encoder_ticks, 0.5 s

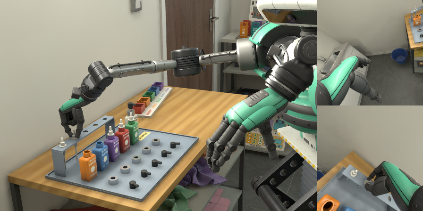R joints 87 24 -73 61 41 -81 68, 708 -201 112, 0 0 -100, 84 -54 0, 2, tips 15 34 125, 16 59 126, 6 43 74, -10 40 66, -22 39 59. L joints 1 70 47 133 80 -101 28, 370 364 274, 0 0 -100, -100 0 0, 96, tips 15 12 123, 21 -106 124, 4 -106 125, -13 -107 122, -28 -104 102. Torso joints 229. Base. Camera 623 1029 636, -14 -93 -34, -99 16 -3
3040,2327,1217,2740,2515,1125,2818,2,15,34,125,16,59,126,6,43,74,-10,40,66,-22,39,59,2060,2841,2587,3563,2963,900,2362,96,15,12,123,21,-106,124,4,-106,125,-13,-107,122,-28,-104,102,229,0,0,2048

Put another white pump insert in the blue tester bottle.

3089,2324,1236,2740,2535,1077,2788,1,17,48,120,18,46,121,7,44,68,-10,40,61,-21,39,55,2061,2841,2588,3563,2963,900,2362,96,15,12,123,21,-106,124,4,-106,125,-13,-107,122,-28,-104,102,229,0,0,2048
